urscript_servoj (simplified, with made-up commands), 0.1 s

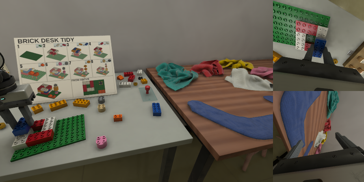R joints -5 46 47 130 -119 78 -111, 416 -441 134, 91 0 -42, 38 44 81, 110. L joints 112 69 -105 101 -81 95 -126, 421 363 50, 0 0 -100, -38 92 0, 30. Torso joints 218. Base. Head 0 30. Camera 130 0 336, 87 0 -50, 0 -100 0
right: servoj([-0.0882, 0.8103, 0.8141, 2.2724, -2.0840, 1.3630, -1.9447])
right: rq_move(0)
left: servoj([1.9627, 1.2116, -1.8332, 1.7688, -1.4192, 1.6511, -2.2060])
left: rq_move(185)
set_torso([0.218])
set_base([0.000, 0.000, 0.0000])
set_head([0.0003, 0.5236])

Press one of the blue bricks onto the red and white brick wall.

right: servoj([-0.0874, 0.8115, 0.8117, 2.2722, -2.0853, 1.3627, -1.9433])
left: servoj([1.9475, 1.2151, -1.8380, 1.7730, -1.4289, 1.6328, -2.2062])
left: rq_move(208)
set_base([0.000, 0.000, -0.0001])
set_head([-0.0021, 0.5230])
